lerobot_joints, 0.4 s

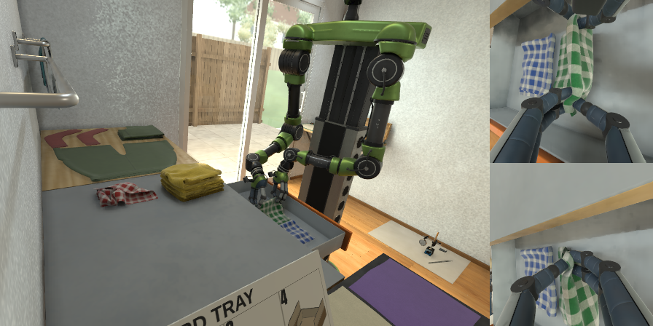R joints -5 -22 95 80 -60 61, 388 -46 779, 40 44 -80, -8 -86 -51, 0, tips 0 -12 144, 12 4 147, -12 4 146. L joints -75 -12 99 -13 -70 148, 251 -34 779, 44 42 -79, -8 -86 -50, 0, tips 0 7 142, 12 -5 146, -12 -6 146. Torso joints 678. Base. Camera 1165 635 1382, -65 -67 -36, -74 66 12
{"right_j1.pos": -4.7, "right_j2.pos": -21.8, "right_j3.pos": 95.0, "right_j4.pos": 79.7, "right_j5.pos": -60.3, "right_j6.pos": 60.9, "right_grip.pos": 0, "right_thumb_x.pos": 0.0, "right_thumb_y.pos": -11.9, "right_thumb_z.pos": 144.4, "right_index_x.pos": 11.5, "right_index_y.pos": 4.2, "right_index_z.pos": 146.5, "right_middle_x.pos": -11.5, "right_middle_y.pos": 3.7, "right_middle_z.pos": 146.4, "left_j1.pos": -74.6, "left_j2.pos": -12.1, "left_j3.pos": 99.5, "left_j4.pos": -12.9, "left_j5.pos": -70.2, "left_j6.pos": 148.1, "left_grip.pos": 0, "left_thumb_x.pos": 0.0, "left_thumb_y.pos": 6.7, "left_thumb_z.pos": 142.4, "left_index_x.pos": 11.5, "left_index_y.pos": -4.8, "left_index_z.pos": 146.4, "left_middle_x.pos": -11.5, "left_middle_y.pos": -5.9, "left_middle_z.pos": 145.8, "t1.pos": 678.0, "forward.pos": 0.0, "left.pos": 0.0, "turn_left.pos": 0.0}

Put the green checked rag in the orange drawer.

{"right_j1.pos": 1.2, "right_j2.pos": -20.9, "right_j3.pos": 90.4, "right_j4.pos": 82.9, "right_j5.pos": -65.8, "right_j6.pos": 55.3, "right_grip.pos": 0, "right_thumb_x.pos": 0.0, "right_thumb_y.pos": 17.7, "right_thumb_z.pos": 127.0, "right_index_x.pos": 11.5, "right_index_y.pos": -20.2, "right_index_z.pos": 132.2, "right_middle_x.pos": -11.5, "right_middle_y.pos": -21.1, "right_middle_z.pos": 132.0, "left_j1.pos": -76.1, "left_j2.pos": -8.1, "left_j3.pos": 93.1, "left_j4.pos": -13.9, "left_j5.pos": -70.5, "left_j6.pos": 149.7, "left_grip.pos": 0, "left_thumb_x.pos": 0.0, "left_thumb_y.pos": -18.0, "left_thumb_z.pos": 126.8, "left_index_x.pos": 11.5, "left_index_y.pos": 20.1, "left_index_z.pos": 132.2, "left_middle_x.pos": -11.5, "left_middle_y.pos": 16.0, "left_middle_z.pos": 133.3, "t1.pos": 678.0, "forward.pos": 0.0, "left.pos": 0.0, "turn_left.pos": 0.0}
